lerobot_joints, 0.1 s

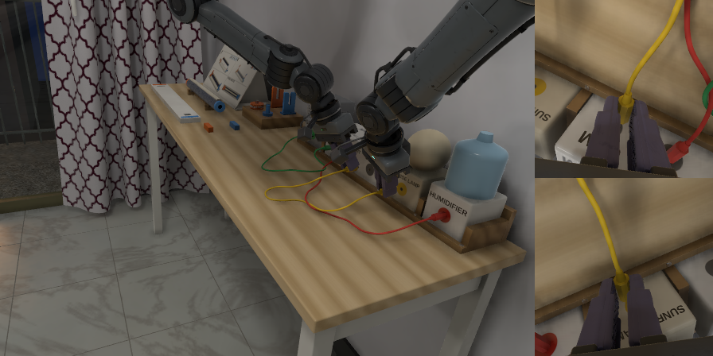R joints 36 38 -100 90 -2 -41 110, 382 -126 64, 44 19 -88, 9 96 25, 13. L joints 9 19 -63 82 1 -44 73, 384 4 64, 44 -26 -86, -5 95 -31, 14. Torso joints 653. Base. Camera -188 -661 415, 43 80 -43, 89 -44 7
{"right_j1.pos": 35.6, "right_j2.pos": 37.7, "right_j3.pos": -99.7, "right_j4.pos": 90.4, "right_j5.pos": -2.0, "right_j6.pos": -41.1, "right_j7.pos": 110.4, "right_grip.pos": 14, "left_j1.pos": 8.6, "left_j2.pos": 18.8, "left_j3.pos": -62.5, "left_j4.pos": 82.5, "left_j5.pos": 1.4, "left_j6.pos": -44.2, "left_j7.pos": 72.6, "left_grip.pos": 14, "t1.pos": 653.2, "forward.pos": 0.0, "left.pos": 0.0, "turn_left.pos": 0.0}

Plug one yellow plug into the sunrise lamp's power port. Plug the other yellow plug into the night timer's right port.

{"right_j1.pos": 37.1, "right_j2.pos": 36.3, "right_j3.pos": -100.0, "right_j4.pos": 87.4, "right_j5.pos": -4.3, "right_j6.pos": -37.3, "right_j7.pos": 109.4, "right_grip.pos": 0, "left_j1.pos": 10.5, "left_j2.pos": 17.6, "left_j3.pos": -61.1, "left_j4.pos": 79.4, "left_j5.pos": -3.9, "left_j6.pos": -42.0, "left_j7.pos": 72.0, "left_grip.pos": 0, "t1.pos": 652.2, "forward.pos": 0.0, "left.pos": 0.0, "turn_left.pos": 0.0}
